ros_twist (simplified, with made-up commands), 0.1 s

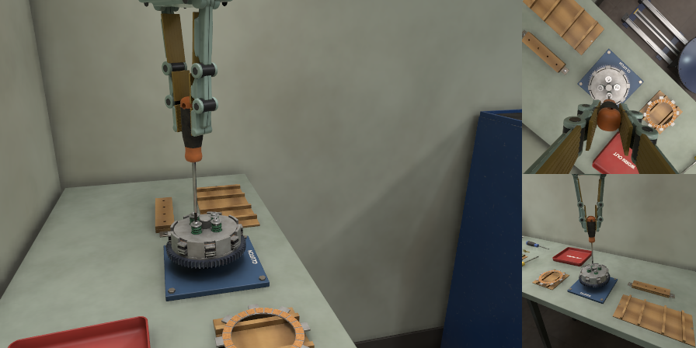R 800 4 274, 0 0 -100, -96 27 0, 31. Base. Camera 429 524 395, 42 -85 -32, -90 -44 0

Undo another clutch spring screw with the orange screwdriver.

twist: {linear: {x: -0.002, y: -0.001, z: -0.026}, angular: {x: 0.00, y: 0.00, z: 0.00}}
gripper: {position: 0.021}
cmd_vel: {linear: {x: 0.000, y: 0.000}, angular: {z: 0.00}}
